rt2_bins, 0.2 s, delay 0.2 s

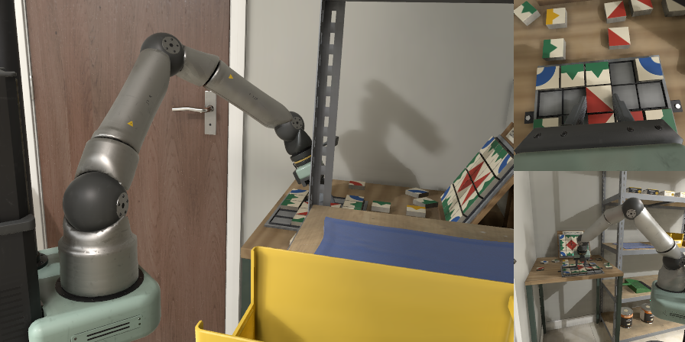R 636 -5 27, 31 -40 -86, -79 -62 0, 47. Base. Camera -231 -885 443, 56 78 -27, 82 -58 3

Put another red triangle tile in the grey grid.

0 128 128 127 128 128 130 111 128 128 128
